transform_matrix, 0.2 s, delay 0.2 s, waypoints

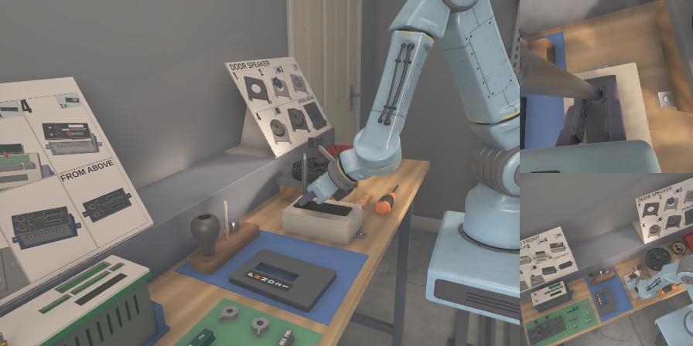R 438 230 65, 78 0 -63, 0 -100 0, 20. Base. Camera 119 919 379, 52 -80 -31, -85 -52 -7
matrix: 0.629 -0.001 0.778 0.438 -0.003 -1.000 0.001 0.230 0.778 -0.003 -0.629 0.065; gripper: 0.020
base: 0.000 0.000 0.000

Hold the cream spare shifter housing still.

matrix: 0.628 -0.017 0.778 0.439 -0.012 -1.000 -0.013 0.229 0.778 -0.002 -0.628 0.060; gripper: 0.011
